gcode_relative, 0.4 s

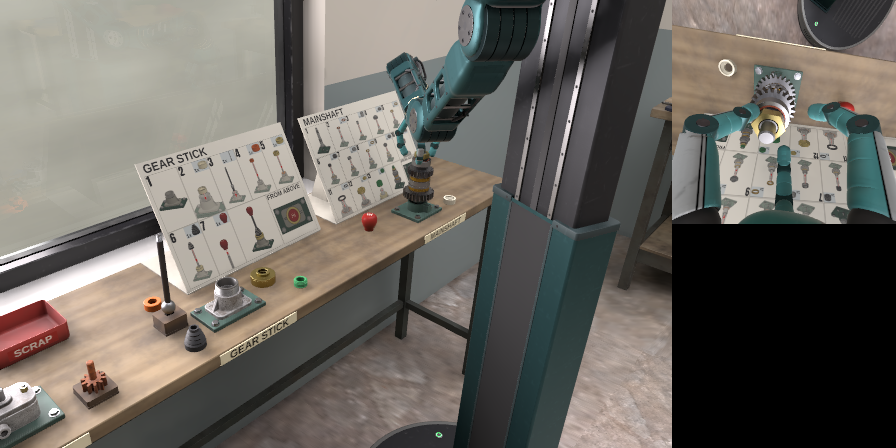R -131 -494 181, 0 0 -100, 100 -1 0, 65, tips 0 -42 153, 35 20 152, -35 20 152. Base. Camera 720 752 739, -39 -80 -46, -90 43 2

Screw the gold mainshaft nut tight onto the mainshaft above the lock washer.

G91 G1 X28.1 Y10.5 Z0.4
M100 (thumb) 0.0 1.4 -0.4
